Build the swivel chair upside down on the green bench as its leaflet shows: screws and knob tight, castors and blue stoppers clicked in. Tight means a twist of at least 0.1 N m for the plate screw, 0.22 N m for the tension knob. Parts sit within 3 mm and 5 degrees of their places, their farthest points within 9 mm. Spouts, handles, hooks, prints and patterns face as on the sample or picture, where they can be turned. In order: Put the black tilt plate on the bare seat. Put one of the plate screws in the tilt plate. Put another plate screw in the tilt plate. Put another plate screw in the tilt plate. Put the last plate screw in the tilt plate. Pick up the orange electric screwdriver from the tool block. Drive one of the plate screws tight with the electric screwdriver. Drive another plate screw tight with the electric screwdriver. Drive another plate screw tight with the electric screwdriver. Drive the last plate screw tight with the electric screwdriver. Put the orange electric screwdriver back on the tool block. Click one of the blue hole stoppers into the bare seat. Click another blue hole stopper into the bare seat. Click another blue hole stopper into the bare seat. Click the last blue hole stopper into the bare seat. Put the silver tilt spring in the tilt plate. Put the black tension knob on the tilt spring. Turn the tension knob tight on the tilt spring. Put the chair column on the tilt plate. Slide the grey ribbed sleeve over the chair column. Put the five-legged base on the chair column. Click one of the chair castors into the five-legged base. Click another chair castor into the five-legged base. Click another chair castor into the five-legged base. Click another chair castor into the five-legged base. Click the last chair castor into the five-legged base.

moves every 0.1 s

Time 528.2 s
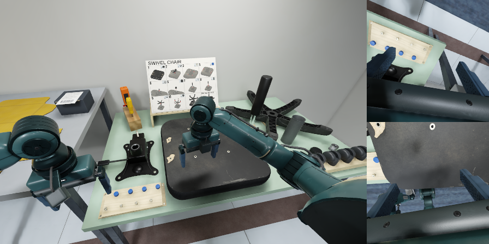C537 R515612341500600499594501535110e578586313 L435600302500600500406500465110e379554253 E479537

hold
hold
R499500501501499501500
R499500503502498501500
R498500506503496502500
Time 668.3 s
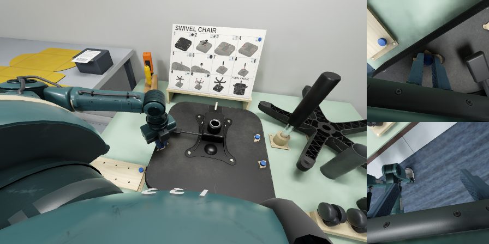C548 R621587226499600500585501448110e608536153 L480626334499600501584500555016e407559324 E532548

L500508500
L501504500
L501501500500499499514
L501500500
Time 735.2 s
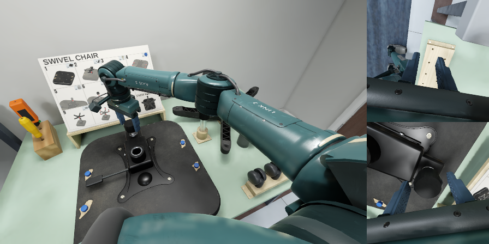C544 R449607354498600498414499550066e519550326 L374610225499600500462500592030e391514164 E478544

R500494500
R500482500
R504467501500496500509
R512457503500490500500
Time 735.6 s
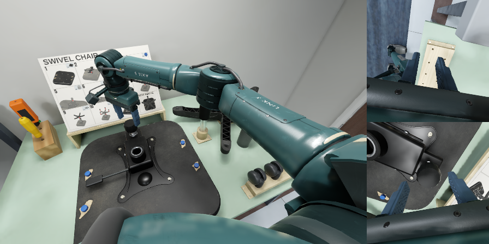C544 R450597355498600498412499547074e520547327 L374610225499600500462500592030e391514164 E478544

R522455505500481500500
R533460507500472500500
R539464507500466500500
R540466508500465500500
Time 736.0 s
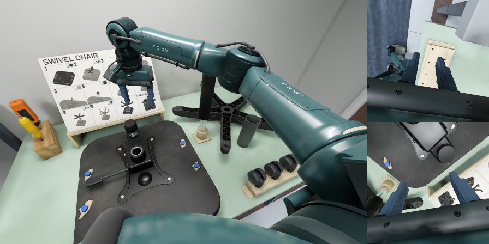C544 R464580358498600499400498505075e533538332 L374610225499600500462500592030e391514164 E478544

R540466508500465500500
R541466508500464499500e535477503
R542469509500464499500e536472500
R542472511500464500500e536476498
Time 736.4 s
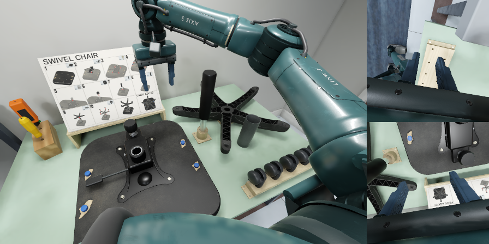C544 R483565362499600499412499453075e549529334 L374610225499600500462500592030e391514164 E478544

R543477513500465500500e533481497
R545481515500465500500e534486495
R547485517500464500500
R548491518500464499500
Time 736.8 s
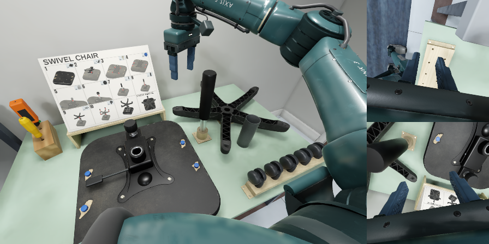C544 R502558369498600499448499415075e564523332 L374610225499600500462500592030e391514164 E478544

R549494520500464499500e530494492
R547496520500466500500e528493491
R540496516500471500500e521500494
R528498511500479500500e514503496
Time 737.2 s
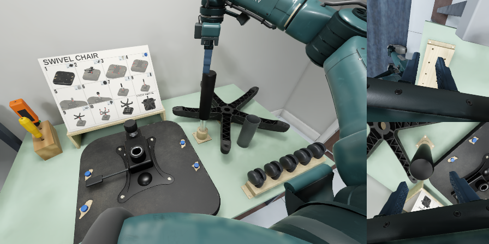C544 R521556376498600499491499400075e575522329 L374610225499600500462500592030e391514164 E478544

R516500507500488499500
R506500503
hold
hold
hold
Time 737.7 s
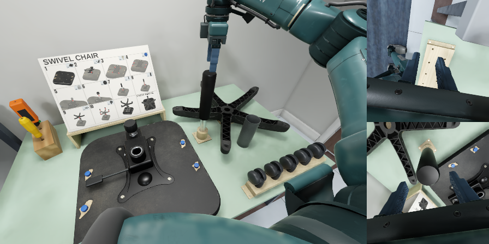C544 R524556377499600499498499400075e577522328 L374610225499600500462500592030e391514164 E478544

hold
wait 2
R500509499
R499517499
R500523500
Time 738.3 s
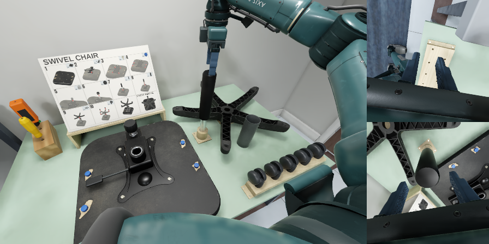C544 R523560377499600499498499400075e577524328 L374610225499600500462500592030e391514164 E478544

R500524501
R500525500
R499524500
R500521500
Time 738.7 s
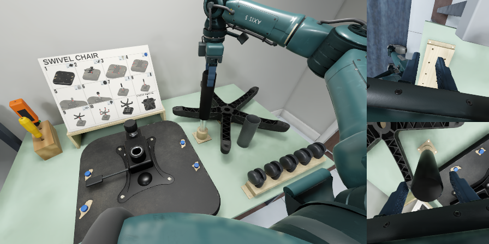C544 R523570377499600499498499400075e579528328 L374610225499600500462500592030e391514164 E478544

R500517500
R499510500
hold
hold
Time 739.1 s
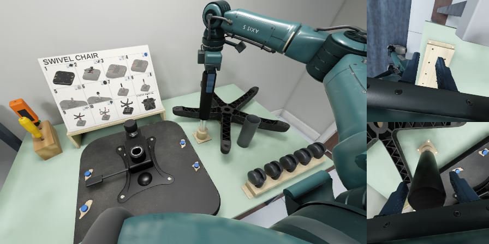C544 R523575377499600499498499400075e580530328 L374610225499600500462500592030e391514164 E478544

R500499500500500500460
R500499500500500500460
R500500500500500500460
R500500500500500500460
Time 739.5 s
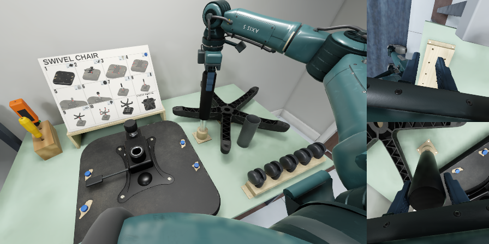C544 R523575377499600499498499400052e580530328 L374610225499600500462500592030e391514164 E478544

R500500500500500500460
R500500500500500500490
R500500500500500500490
R500500500500500500490
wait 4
R500491500
R500480500
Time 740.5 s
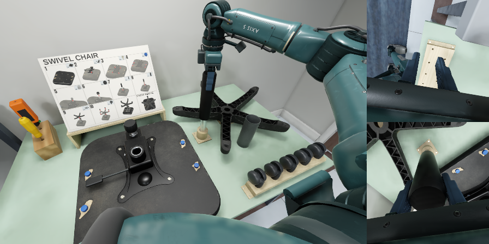C544 R523574377499600499498499400049e580530328 L374610225499600500462500592030e391514164 E478544

R500468500
R499460499
R496455496501502500500
R491451493500504501500e490474497
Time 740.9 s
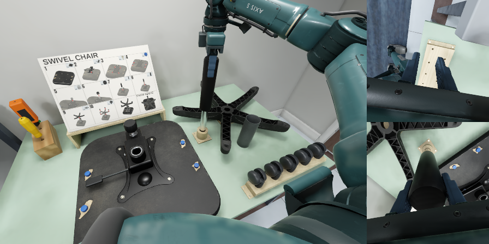C544 R523560376500600499497499400049e577524328 L374610225499600500462500592030e391514164 E478544

R484451488500505501500e487464494
R478455483501506500500e486463492
R472464476501506500500e485468492
R467473471501506500500e485475493
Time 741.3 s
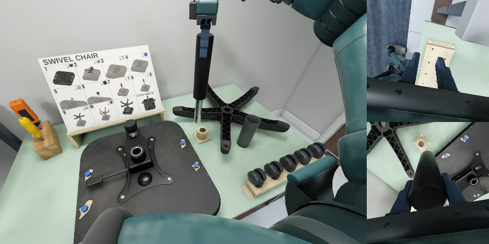C544 R514542369499600499488499401049e571510326 L374610225499600500462500592030e391514164 E478544

R463480469501506500500e483483496
R461483468500505500500e480486497
R461485467500505500500e478487497
R462485467500505500500e476487496
